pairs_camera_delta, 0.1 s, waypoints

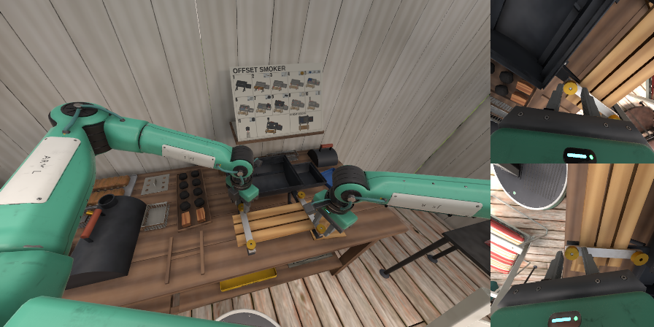R 250 206 534, -1 75 66, -46 -59 66, 36. L -11 153 593, 0 76 65, 68 48 -56, 36. Base. Head 6 41. Camera 678, 0 -75 -66

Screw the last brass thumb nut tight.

R: position x=-2 y=-16 z=-2 rotation rx=-0.1 ry=-15.5 rz=-13.5 | L: position x=+3 y=-2 z=-18 rotation rx=+0.4 ry=-15.8 rz=-13.8 | base forward=+1 left=+0 turn_left=+0.0 | head pan=-0.9 tilt=+0.1
